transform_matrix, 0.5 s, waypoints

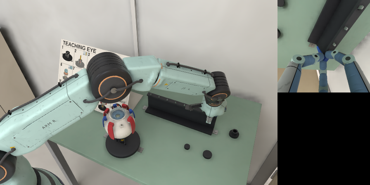R 541 -471 911, 37 -1 -93, 93 0 37, 7, tips 0 -8 143, 12 6 146, -13 6 146. Base. Camera -121 -520 1646, 62 36 -70, 45 -89 -6
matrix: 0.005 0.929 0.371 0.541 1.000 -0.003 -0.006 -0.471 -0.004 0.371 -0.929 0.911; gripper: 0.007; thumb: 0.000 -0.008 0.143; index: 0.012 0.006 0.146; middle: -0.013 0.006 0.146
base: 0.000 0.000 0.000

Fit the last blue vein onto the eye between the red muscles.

matrix: -0.001 0.967 0.256 0.533 1.000 0.003 -0.008 -0.471 -0.009 0.256 -0.967 0.939; gripper: 0.000; thumb: 0.000 -0.007 0.142; index: 0.002 0.002 0.141; middle: -0.003 0.002 0.141
